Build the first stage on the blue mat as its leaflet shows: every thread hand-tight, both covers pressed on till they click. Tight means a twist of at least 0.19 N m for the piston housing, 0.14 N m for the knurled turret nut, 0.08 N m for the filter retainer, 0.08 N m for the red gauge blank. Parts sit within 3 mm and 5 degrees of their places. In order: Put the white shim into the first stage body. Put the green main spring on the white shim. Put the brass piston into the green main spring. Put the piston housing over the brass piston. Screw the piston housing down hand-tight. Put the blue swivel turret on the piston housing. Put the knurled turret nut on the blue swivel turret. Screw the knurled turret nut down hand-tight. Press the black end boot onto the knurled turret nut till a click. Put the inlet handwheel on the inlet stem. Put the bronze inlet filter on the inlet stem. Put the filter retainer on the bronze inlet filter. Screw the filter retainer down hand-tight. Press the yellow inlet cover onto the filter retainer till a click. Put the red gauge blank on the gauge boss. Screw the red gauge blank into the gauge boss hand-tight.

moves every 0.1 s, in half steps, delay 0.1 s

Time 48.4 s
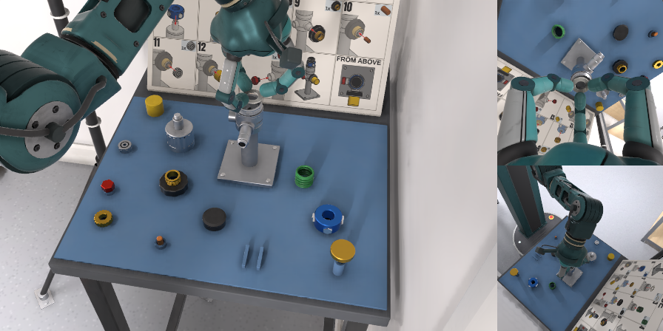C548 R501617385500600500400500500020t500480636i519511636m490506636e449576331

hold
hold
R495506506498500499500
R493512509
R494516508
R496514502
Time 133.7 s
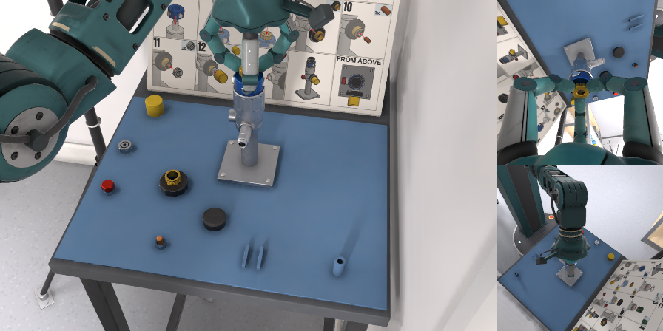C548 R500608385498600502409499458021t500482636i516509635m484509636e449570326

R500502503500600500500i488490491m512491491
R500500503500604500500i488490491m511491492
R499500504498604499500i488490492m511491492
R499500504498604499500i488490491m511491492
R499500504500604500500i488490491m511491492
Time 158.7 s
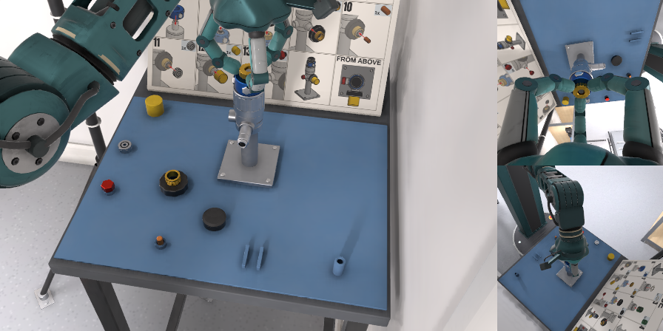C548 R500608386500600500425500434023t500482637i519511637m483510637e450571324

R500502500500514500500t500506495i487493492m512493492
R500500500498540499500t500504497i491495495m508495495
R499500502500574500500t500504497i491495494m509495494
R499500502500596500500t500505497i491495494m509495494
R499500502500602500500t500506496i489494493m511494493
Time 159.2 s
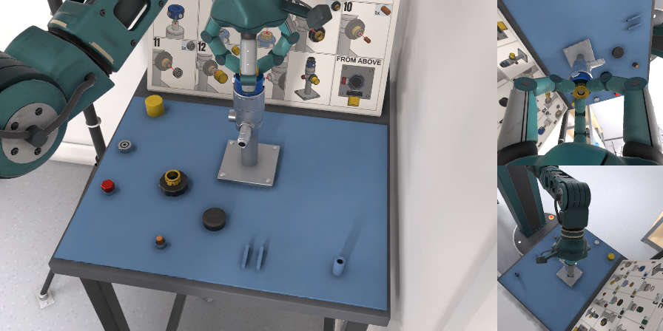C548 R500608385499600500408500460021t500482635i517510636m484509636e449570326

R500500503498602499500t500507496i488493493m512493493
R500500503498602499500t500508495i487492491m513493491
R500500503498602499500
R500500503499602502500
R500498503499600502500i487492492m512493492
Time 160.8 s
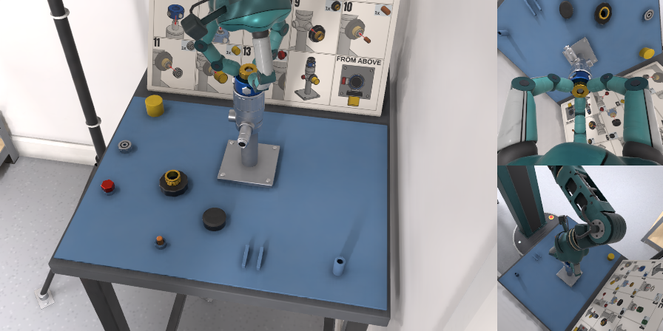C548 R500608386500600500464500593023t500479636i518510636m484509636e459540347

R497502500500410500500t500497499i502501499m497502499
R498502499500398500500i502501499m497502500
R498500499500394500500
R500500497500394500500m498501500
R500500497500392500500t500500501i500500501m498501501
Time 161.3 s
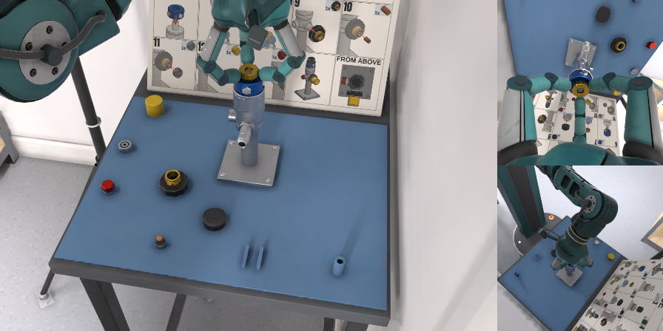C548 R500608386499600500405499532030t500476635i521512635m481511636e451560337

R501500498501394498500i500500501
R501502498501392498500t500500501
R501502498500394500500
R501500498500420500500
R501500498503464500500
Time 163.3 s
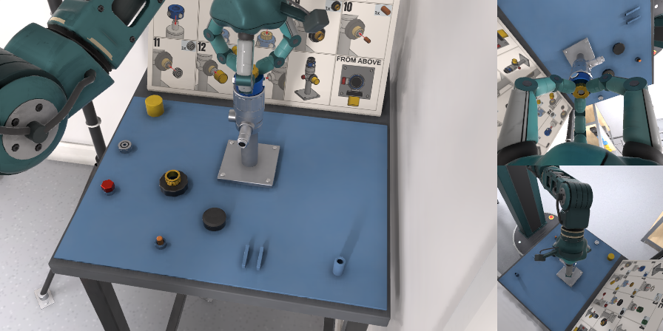C548 R500609385499600501405499468020t500483635i517510635m484509636e449570326

R499500502500602500500t500507495i489493492m512493492
R499500502500602500500t500508495i487493491m513493491
R499500502497602500500
R499500504497602500500
R499498504500598500500
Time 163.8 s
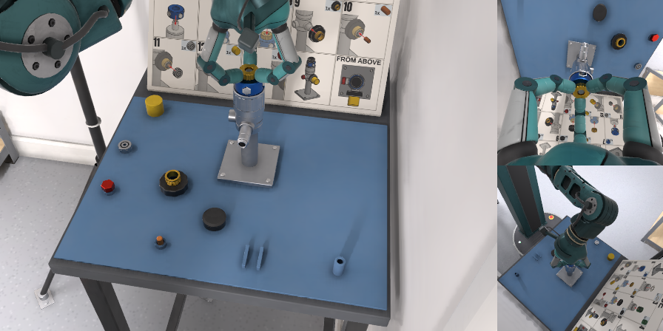C548 R500609385500600501419500559019t500483635i517510635m485509635e452559338

R499498504500592500500
R499498504499576502500
R499498504499544502500
hold
R499498504502502501500
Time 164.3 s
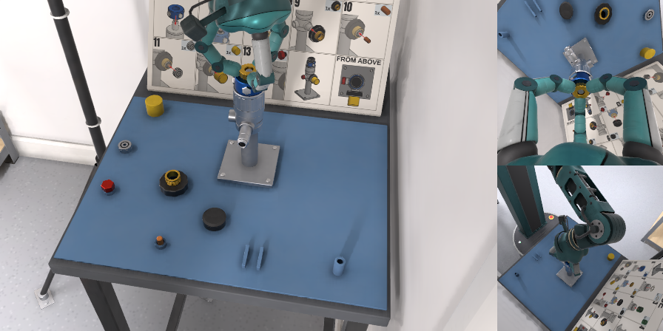C548 R500609385501600500469501595019t500483635i517510635m485509635e459540347

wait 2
Rt500505497i492495495m508495495
Rt500501499i498499499m502499499
R499498504502498501500t500499500i501500500m499500500
R499500504502492501500t500499500
R499500504502462501500t500498500i501501500m499501500
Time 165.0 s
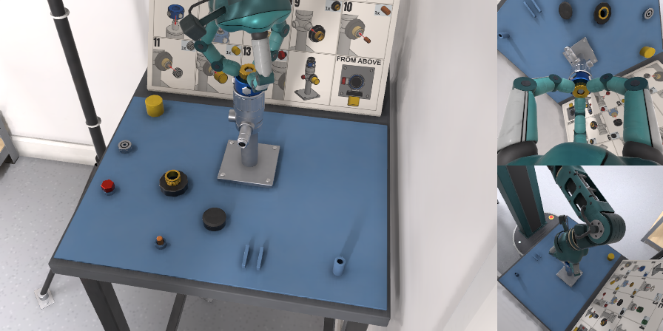C548 R500608385501600500470500595022t500481636i518510636m484509636e460541347

R499500504500430500500t500498499i502501499m498501499
R499500502500410500500t500497499i503502499m497502500
R497502500500398500500
R498502499500394500500
R500500497500394500500t500499501i500500501m498501501
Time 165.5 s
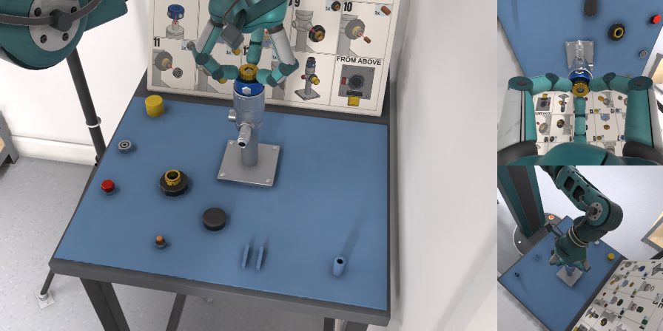C548 R500608386500600501419499558029t500477635i521512635m481511636e452557339

R500500497500392500500
R500500497500394500500
R501500498500394500500
R501502498501394498500
R501502498501420498500
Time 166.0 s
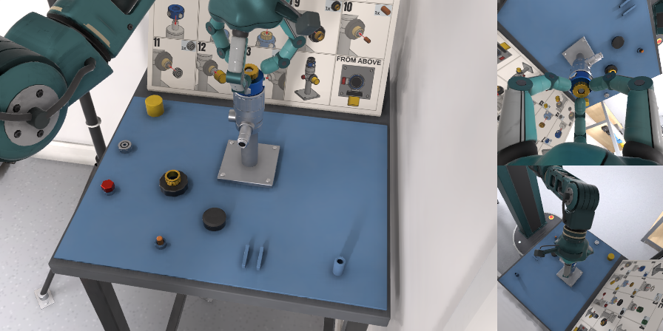C548 R500608386499600499407499464031t500476636i521512636m480512636e449569327

R501500498502464501500
R500500500502492501500
hold
hold
hold
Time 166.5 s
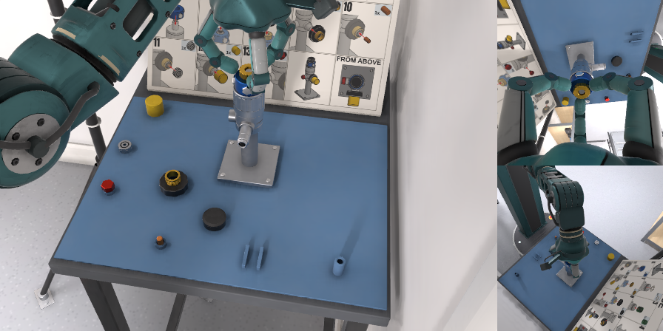C548 R500608386500600500425500433031t500476636i521512636m479512637e449571324

Rt500504500i498499500m503498500
Rt500505500i496498500m504497500
Rt500505500m502499500
Rt500504500i500500501m500500499
R501502498500502500500t500503500i501500500
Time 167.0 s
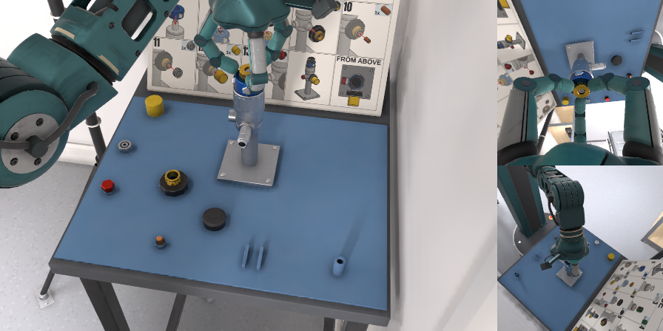C548 R500608386500600500425500434025t500481636i519511637m481511637e449571324

R501502498500504500500t500499499i497498498m503498498
R500502500499510502500t500502497i492496495m508496496
R500500500499522502500t500505496i489494494m511494494
R499500502498552499500i491495495
R499498502498584499500
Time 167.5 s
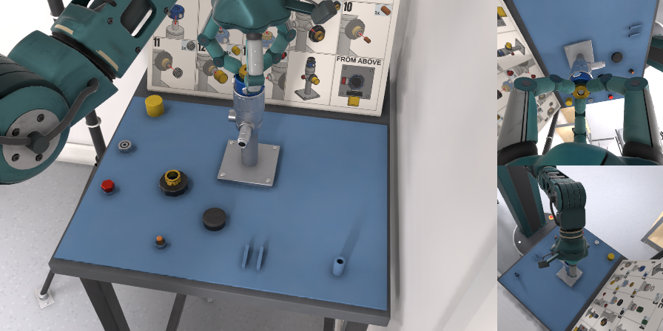C548 R500609385499600500417499444021t500483635i517510635m483510635e449571324

R499498502500600500500t500506497i491494495
R499498502500604500500t500507496i490494494m510494494
R499498502498602499500t500507495i488493492m511493492
R499498502498602499500
R498498503498604499500
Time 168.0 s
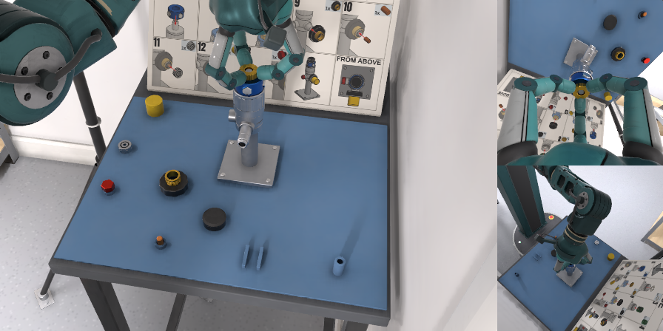C548 R500609385499600501409499541020t500483635i517510635m484509635e451561336

R499498504498602499500
R499498504500596500500
R499498504500588500500
R499498504500564500500
R499498504499530502500
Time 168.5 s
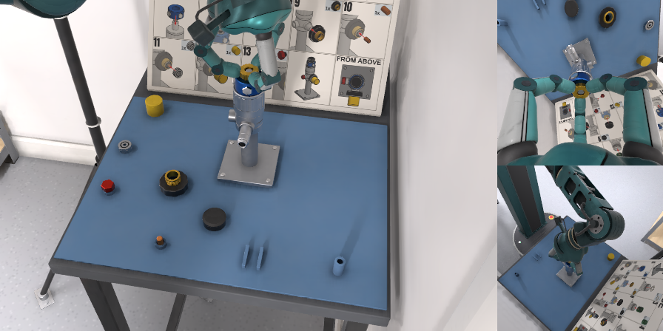C548 R500609385501600500463500593020t500483635i517510635m484509635e458546345

Rt500507496i489492493m510493493
Ri489492493m510493493
Ri490493493m510493493
Rt500503498i495496497m505496497
Rt500500499i499500500m501500500
Rt500499500i501500500m499500500
R499498504500498500500t500499500i501501500m499501500
R500500503500476500500t500498499i502501499m498501499
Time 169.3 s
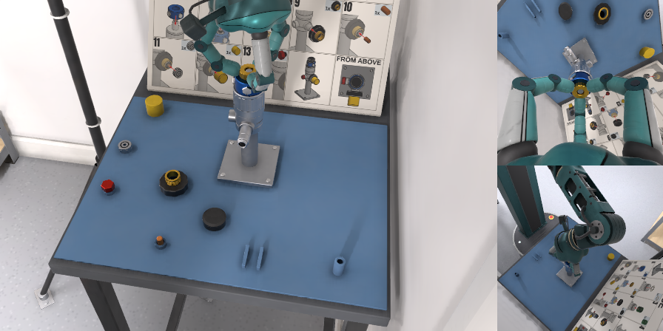C548 R500608385500600500470500595023t500481635i518510636m483510636e460540347

R500500503502444501500t500498499i502501499m497501499
R499500502502420501500i502501499m498501500
R498500499500406500500t500499499i501501500
R498500499500400500500
R498500499500398500500t500499501
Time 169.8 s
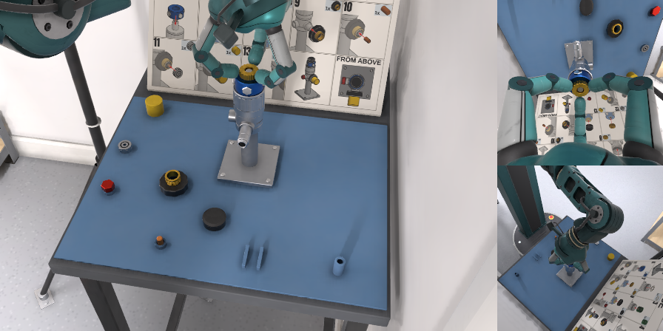C548 R500608386499600500419499558028t500478634i520512635m481511635e452558338

R500502497501396498500t500499502i500500501m499501501
R500502497501396498500t500499502i501500501
R501500498500398500500t500499501
R501500498500398500500
R500500500501410498500
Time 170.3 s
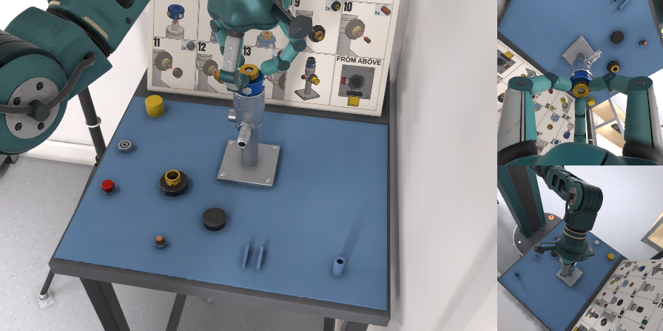C548 R500608386499600500403499476030t500476636i521512636m480512636e449569329

R501500498501448498500m499501501
hold
hold
hold
Rt500504500i497498501m504498500
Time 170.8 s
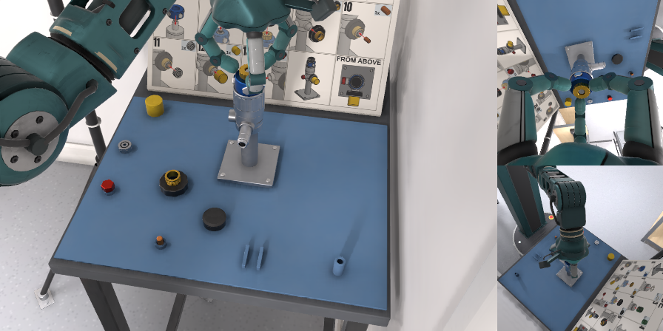C548 R500608386500600500421500438031t500476636i521512636m479512637e449571324

Rt500505500m505497500
Rt500505500i496498500
R500502500t500504500i500500499m500500499
Rt500503500i500500499
R500502500499502502500t500503497i492496495m508495495
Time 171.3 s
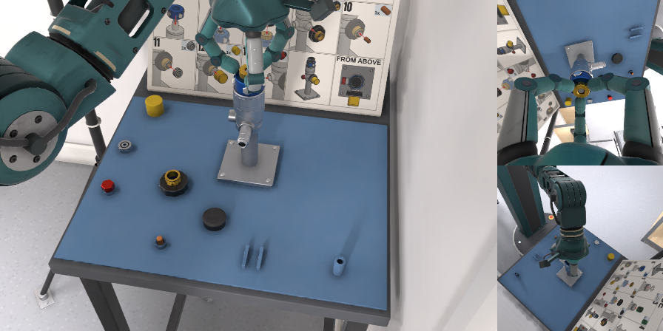C548 R500608386500600500421500439025t500482637i519511637m481511637e449571324

R500502500499510502500t500507494i485492491m515491491
R500500500500522500500t500505495i488493493m512493493
R500498500501550498500t500506496i488493493m511494493
R499498502500578500500m512493493
R499498502500592500500t500507496i487493492m512493492
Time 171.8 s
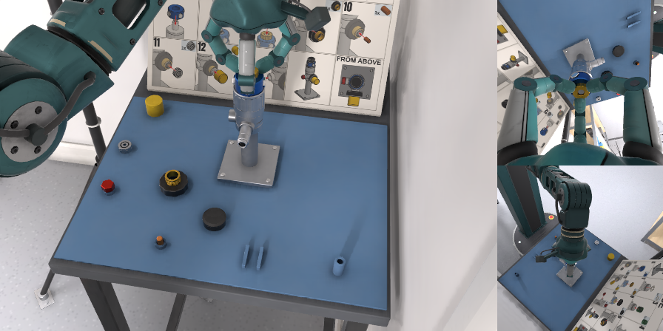C548 R500609385500600500407500462020t500483635i517510635m484509635e449570326

R500498503500594500500t500509494i486492490m514492490
R499498502498594499500t500510493i484491489m515491488
R500498503498594499500t500511493i483490488m516491487
R500498503500596500500
R499498504500596500500
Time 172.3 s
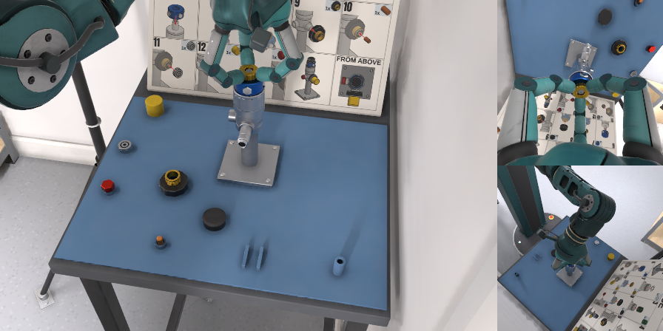C548 R500609385500600501411500546020t500483635i516509635m484509635e451561336

R499498504500596500500
R499498504499590502500
R499498504499566502500
R500498503500538500500
R500498503500518500500
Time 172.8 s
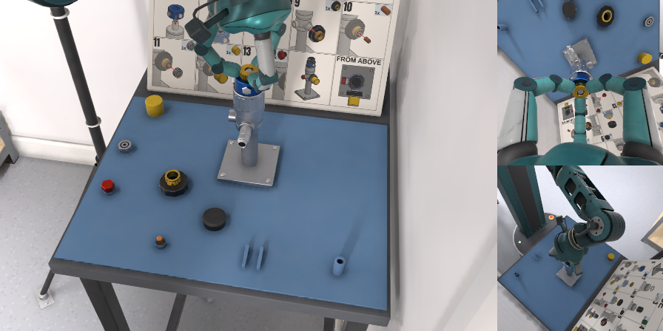C548 R500609385500600500466500594020t500483635i516509635m484509635e459543346

hold
R501498506502504501500i485490489
hold
hold
Rt500506497i492495495m509494494
Rt500500501i499500500m501500500
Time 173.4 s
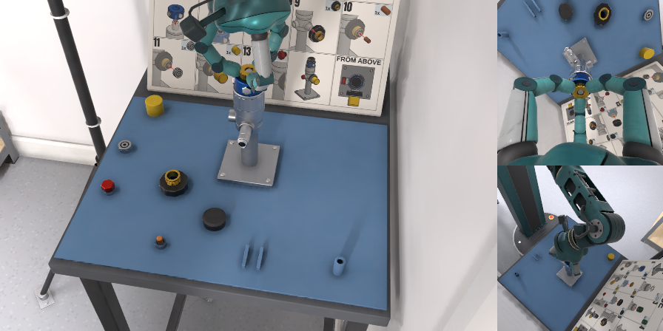C548 R500609385500600500469500595020t500483635i516509635m484509635e459541347

R501498506500500500500t500499500i501500500m499500500
Rt500499499i501500500m498501500
Rt500499499i501500499m498501500
Rt500498499i501501499m497502500
Rt500495500i504502500m496502500
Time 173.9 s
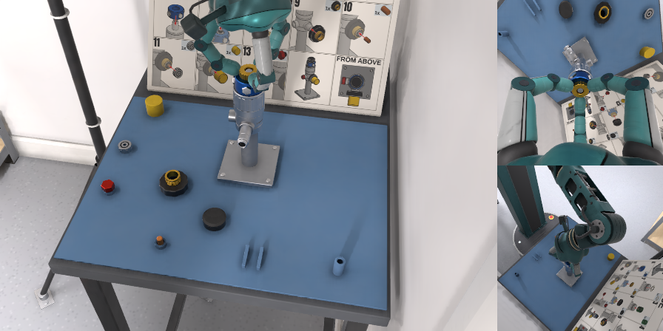C548 R501608386501600500469500595025t500479636i519511636m482510636e460540347

Rt500495500
hold
Rt500499500
R500498500500496500500t500496500i504502500m495503500
R500494500500490500500
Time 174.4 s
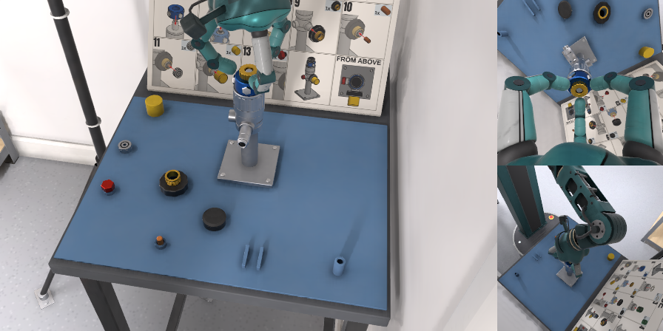C548 R500608386500600500469500595034t500474636i522513636m479512636e460540347

R500488500500482500500
R499482502501474498500i502501500
R501480506507470495500
R499482507511468489500
R498484509514464486500
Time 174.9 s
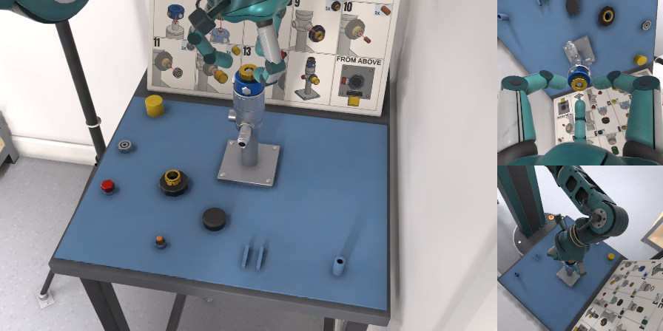C548 R501605386502600502452499588043t500470636i526515636m474515636e456548344

R496486505515460484500
R494488498515458484500
R490494490515454481500
R486500476509456482500
R478510460503462487500
